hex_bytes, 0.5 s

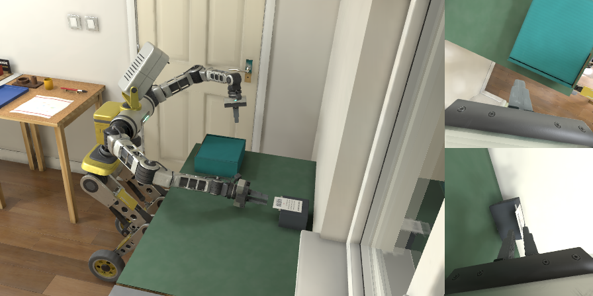R 224 1046 1371, 97 10 -22, 10 -99 -2, 18. L 119 956 1907, 12 96 -24, -99 13 2, 0. Base. Camera 1124, 2 51 86, 100 -5 0

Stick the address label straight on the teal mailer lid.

7FB8099B2800800800D6F800800800800800800FFF800800800
